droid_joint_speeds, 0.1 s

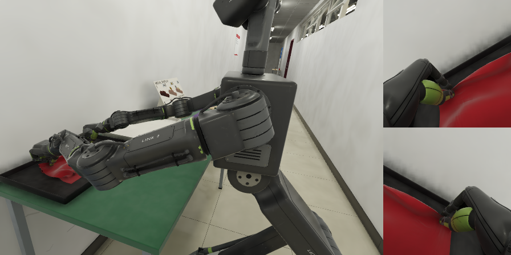R joints 63 25 -73 67 12 -44 75, 720 -143 815, 41 9 -91, 91 -12 40, 0, tips 16 38 126, 19 52 126, 6 45 63, -10 43 56, -22 41 51. L joints 66 11 -73 49 26 -30 54, 740 40 814, 37 -19 -91, -91 13 -39, 0, tips 15 -38 125, 17 -52 126, 6 -45 62, -10 -43 56, -22 -42 51. Torso joints 360. Base. Camera 71 618 1235, 18 -93 -33, -98 -21 6

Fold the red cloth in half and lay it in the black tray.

[0.06, -0.17, 0.00, -0.41, 0.05, 0.22, -0.12, 1.00, 0.000, 0.000, 0.000, 0.000, 0.000, 0.000, 0.000, 0.000, 0.000, 0.000, 0.000, 0.000, 0.000, 0.000, 0.000, 0.11, -0.27, -0.07, -0.64, 0.40, 0.34, -0.37, 1.00, 0.000, 0.000, 0.000, 0.000, 0.000, 0.000, 0.000, 0.000, 0.000, 0.000, 0.000, 0.000, 0.000, 0.000, 0.000, 0.000, 0.000, 0.000, 0.00]
